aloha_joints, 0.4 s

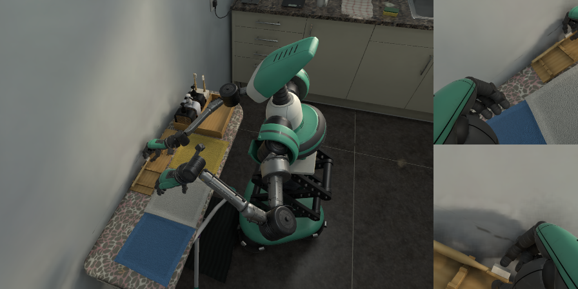R joints 92 -11 -100 51 -163 45 -75, 690 219 789, 40 34 -85, 90 0 43, 9, tips 15 29 124, 16 64 125, 6 43 75, -10 40 66, -21 39 60. L joints 123 109 -75 118 94 -84 10, 401 464 1016, 1 0 -100, -100 0 -1, 59, tips 15 -10 124, 21 -84 125, 4 -84 125, -12 -84 122, -28 -86 109. Torso joints 147. Base. Camera 48 923 1903, 23 -61 -76, -95 -30 -5
[2.148, 1.906, -1.317, 2.067, 1.639, -1.461, 0.170, 0.62, 0.015, -0.010, 0.124, 0.021, -0.084, 0.125, 0.004, -0.084, 0.125, -0.012, -0.084, 0.122, -0.028, -0.086, 0.109, 1.609, -0.196, -1.751, 0.898, -2.852, 0.791, -1.315, 0.09, 0.015, 0.029, 0.124, 0.016, 0.064, 0.125, 0.006, 0.043, 0.075, -0.010, 0.040, 0.066, -0.021, 0.039, 0.060, 0.147, 0.000, 0.000, 0.000]

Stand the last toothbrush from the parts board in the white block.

[2.148, 1.906, -1.317, 2.067, 1.640, -1.461, 0.170, 0.62, 0.015, -0.010, 0.124, 0.021, -0.083, 0.125, 0.004, -0.084, 0.125, -0.012, -0.084, 0.122, -0.028, -0.086, 0.109, 1.607, -0.200, -1.751, 0.891, -2.853, 0.788, -1.315, 0.01, 0.015, 0.035, 0.124, 0.016, 0.060, 0.125, 0.006, 0.043, 0.075, -0.010, 0.040, 0.066, -0.021, 0.039, 0.059, 0.147, 0.000, 0.000, 0.000]
